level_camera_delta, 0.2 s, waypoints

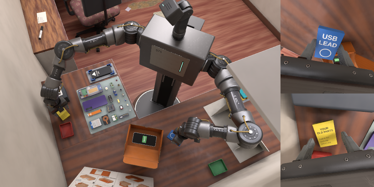R -475 1310 533, 0 100 0, 72 0 69, 73. L 254 1241 343, -10 99 9, -61 1 -80, 56. Base. Camera 1352, 3 89 46, 100 -3 0

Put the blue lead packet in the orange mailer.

R500500500 L443500504499480501490 B500500500
